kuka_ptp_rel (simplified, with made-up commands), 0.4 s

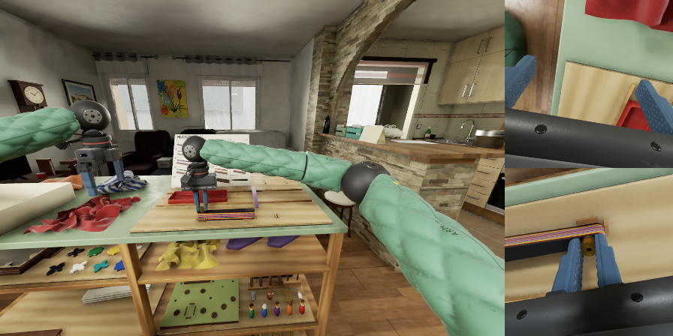R joints 99 3 -83 90 99 -97 -106, 659 268 65, 0 0 -100, -26 97 0, 15. L joints 140 79 -116 112 107 -109 -45, 590 545 165, 0 0 -100, 98 21 0, 110. Torso joints 466. Camera 153 19 372, 95 13 -29, 13 -99 0

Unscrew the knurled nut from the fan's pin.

R: PTP_REL {A1 -1.40, A2 -0.23, A3 1.58, A4 0.01, A5 -1.29, A6 -1.63, A7 -42.11}
R: GRIP(0.0)
